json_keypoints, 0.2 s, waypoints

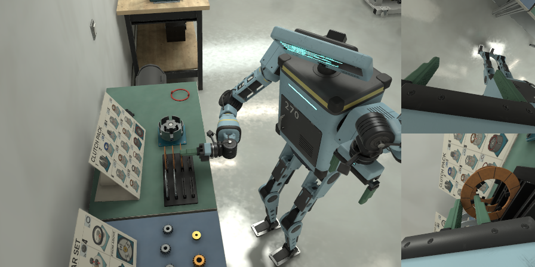R 545 -176 111, 94 -33 0, -17 -47 -87, 25. L 275 408 446, 0 0 -100, 0 -100 0, 110. Base. Camera 879 732 1217, -29 -63 -71, -90 43 -1
{"right": {"points": [432.3, -136.3, 111.0, 549.1, -165.8, 130.2, 541.7, -186.6, 91.5]}, "left": {"points": [275.4, 407.8, 566.1, 275.5, 342.8, 446.1, 275.3, 472.8, 446.1]}, "base": [0.0, 0.0, 0.000]}

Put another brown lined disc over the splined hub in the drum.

{"right": {"points": [431.5, -137.5, 143.0, 547.5, -169.7, 156.2, 541.8, -185.1, 127.7]}, "base": [0.1, -0.3, 0.000]}
